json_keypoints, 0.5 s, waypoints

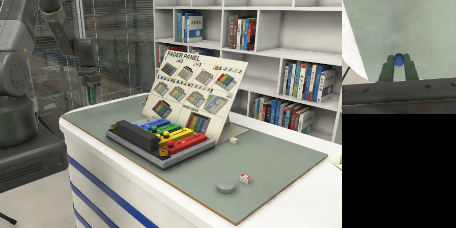R 452 273 75, 1 0 -100, 0 -100 0, 18. Base. Camera -120 -880 465, 62 70 -34, 75 -67 -1
{"arm": {"points": [450.9, 272.3, 195.1, 451.6, 291.5, 75.2, 451.7, 253.9, 75.0]}, "base": [0.0, 0.0, 0.000]}

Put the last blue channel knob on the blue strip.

{"arm": {"points": [462.6, 73.2, 219.4, 462.4, 82.7, 99.4, 462.4, 62.7, 99.5]}}
